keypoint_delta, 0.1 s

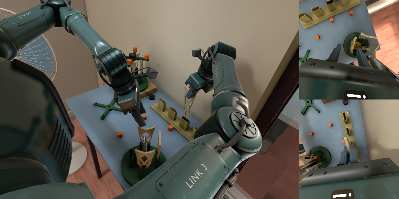R 174 429 551, -21 94 29, 80 0 60, 5. L -8 431 428, 37 93 1, 2 0 -100, 48. Base. Camera 1430, 3 64 77, 100 -4 0

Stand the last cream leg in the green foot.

R485451488509500507503500499 L473501539502501500490501516 B500500500
